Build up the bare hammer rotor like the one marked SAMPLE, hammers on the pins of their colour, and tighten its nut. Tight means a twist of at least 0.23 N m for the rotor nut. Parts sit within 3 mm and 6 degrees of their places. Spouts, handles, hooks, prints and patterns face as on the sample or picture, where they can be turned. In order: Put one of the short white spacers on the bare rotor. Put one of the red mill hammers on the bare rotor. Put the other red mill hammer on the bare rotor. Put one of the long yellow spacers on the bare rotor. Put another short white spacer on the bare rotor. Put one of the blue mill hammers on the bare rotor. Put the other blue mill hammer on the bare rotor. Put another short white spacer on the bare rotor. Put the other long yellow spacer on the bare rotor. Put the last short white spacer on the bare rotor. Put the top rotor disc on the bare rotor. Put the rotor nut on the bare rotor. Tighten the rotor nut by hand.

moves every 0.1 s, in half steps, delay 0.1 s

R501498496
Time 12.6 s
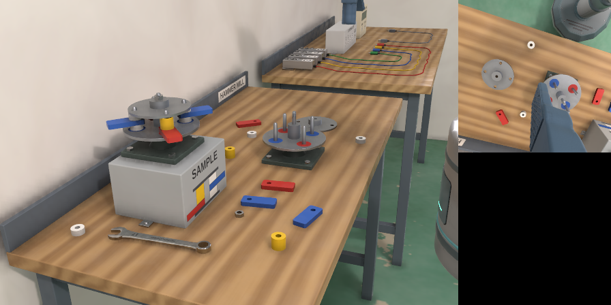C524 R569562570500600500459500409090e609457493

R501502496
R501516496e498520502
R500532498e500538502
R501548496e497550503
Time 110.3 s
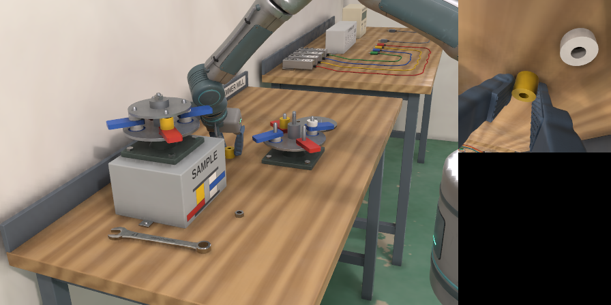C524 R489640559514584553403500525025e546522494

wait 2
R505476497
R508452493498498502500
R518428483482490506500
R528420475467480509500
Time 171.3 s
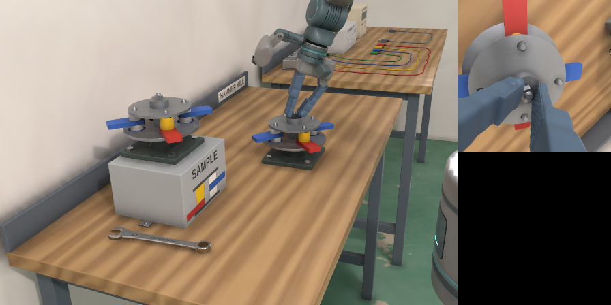C524 R531613550468595499405468495015e593483498

R497502503498576502500
R497502503500568502500
R499502504500564502500
R499502504500562502500
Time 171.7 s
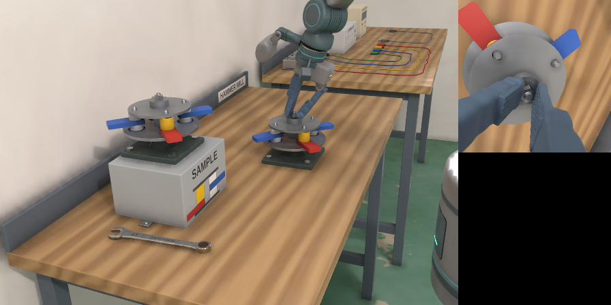C524 R531613552473595517417468546015e592481494

R502502502500564502500
R502502502499564504500
R502502502499562504500
R502502502500552502500
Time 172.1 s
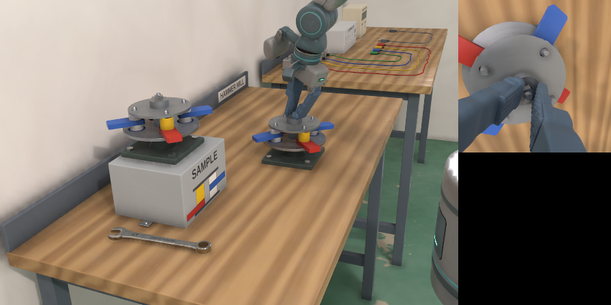C524 R532613552482595527445468577015e590481491

R502502502500540502500
R500502500500524502500
hold
hold
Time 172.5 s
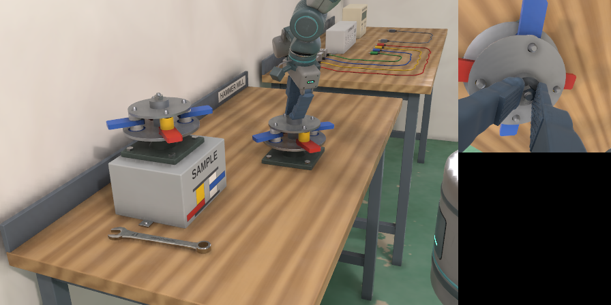C524 R532613553491594532473467590014e588482490

hold
R498498502500502500510
R498494502500500500500
R496488501500490502500
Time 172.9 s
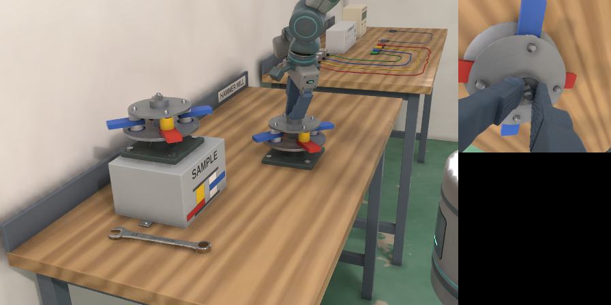C524 R532613553492595532473467591015e588482490

R498484500500476502500
R499490496500458500500
R497494495500444500500
R495498495500436500500
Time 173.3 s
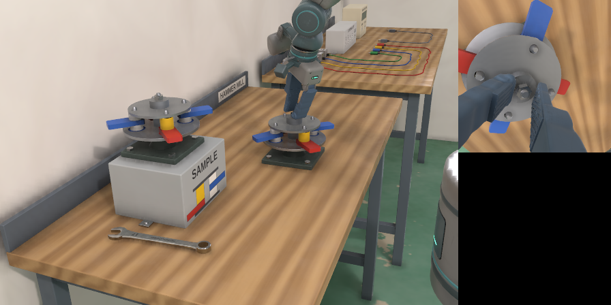C524 R531611553486594530459467585025e590481490

R497498495500436502500
R497496493500436502500
R498496491500436500500
R496496491500432500500
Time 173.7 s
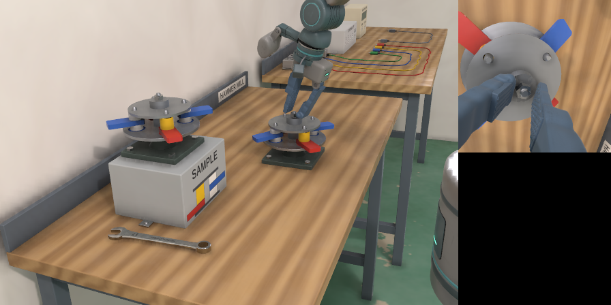C524 R530611552474594519423467555025e593481492

R496498489500426500500
R496498489500418500500
R499498487500408500500
R501498486500394500500
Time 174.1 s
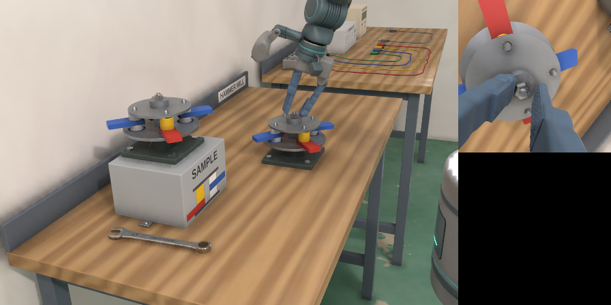C524 R530611550468595503406468509025e594482496

R505496485500382500500
R507498485500376500500
R509498488498376500500
R511498488498376500500
